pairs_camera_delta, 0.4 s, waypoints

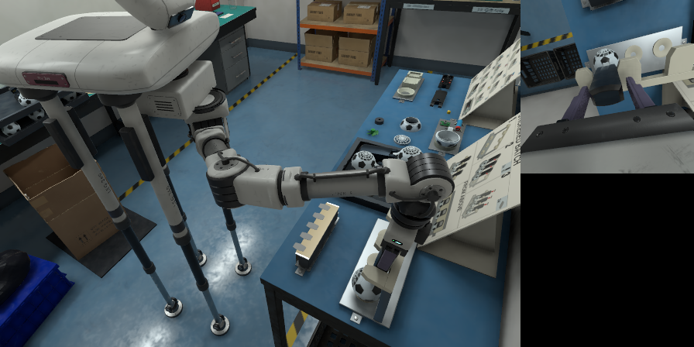R 277 165 683, 0 71 71, 53 -60 60, 66. Base. Camera 1631, -10 -74 -66

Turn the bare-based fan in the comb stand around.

position x=+0 y=+0 z=+0 rotation rx=-0.2 ry=-0.3 rz=+0.6 grip=-31 | base forward=+0 left=-1 turn_left=+0.0
